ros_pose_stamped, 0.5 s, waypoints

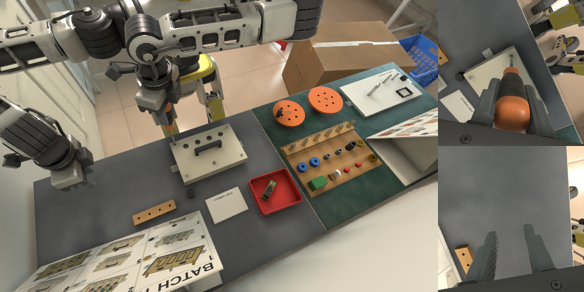R 291 -391 912, 0 0 -100, -100 8 0, 32. L 266 -153 1004, 1 1 -100, -69 72 0, 29. Base. Camera 606 -212 1451, -40 26 -88, 48 88 5
right_pose: {position: {x: 0.2910, y: -0.3911, z: 0.9122}, orientation: {x: 0.677, y: -0.736, z: 0.001, w: 0.001}}
right_gripper: {position: 0.0324}
left_pose: {position: {x: 0.2665, y: -0.1527, z: 1.0041}, orientation: {x: -0.372, y: 0.928, z: 0.002, w: 0.005}}
left_gripper: {position: 0.0288}
base: {forward: 0.0000, left: 0.0000, turn_left: 0.000}

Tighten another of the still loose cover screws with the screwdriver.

right_pose: {position: {x: 0.2912, y: -0.3910, z: 0.9121}, orientation: {x: 0.677, y: -0.736, z: 0.001, w: 0.001}}
left_pose: {position: {x: 0.2675, y: -0.1551, z: 1.0010}, orientation: {x: 0.215, y: 0.977, z: 0.000, w: 0.006}}
left_gripper: {position: 0.0013}
